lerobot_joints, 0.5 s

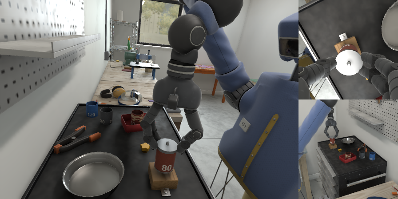R joints 141 5 -107 107 -62 45 -138, 559 173 127, 0 0 -100, 90 -44 0, 44, tips 0 -34 176, 15 33 178, -15 32 178. Torso joints 496. Camera 685 535 385, -16 -92 -36, -99 13 10
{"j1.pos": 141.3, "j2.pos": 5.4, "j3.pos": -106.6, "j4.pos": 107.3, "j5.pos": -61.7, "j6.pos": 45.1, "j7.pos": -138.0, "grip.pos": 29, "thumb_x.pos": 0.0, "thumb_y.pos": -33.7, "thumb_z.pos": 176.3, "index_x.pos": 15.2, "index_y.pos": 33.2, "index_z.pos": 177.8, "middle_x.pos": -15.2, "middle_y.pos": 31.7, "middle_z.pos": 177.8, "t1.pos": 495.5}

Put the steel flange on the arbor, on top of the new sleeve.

{"j1.pos": 141.3, "j2.pos": 5.4, "j3.pos": -106.5, "j4.pos": 107.4, "j5.pos": -61.6, "j6.pos": 45.0, "j7.pos": -138.0, "grip.pos": 32, "thumb_x.pos": 0.0, "thumb_y.pos": -37.3, "thumb_z.pos": 176.3, "index_x.pos": 15.2, "index_y.pos": 35.8, "index_z.pos": 177.9, "middle_x.pos": -15.2, "middle_y.pos": 34.3, "middle_z.pos": 177.8, "t1.pos": 495.5}
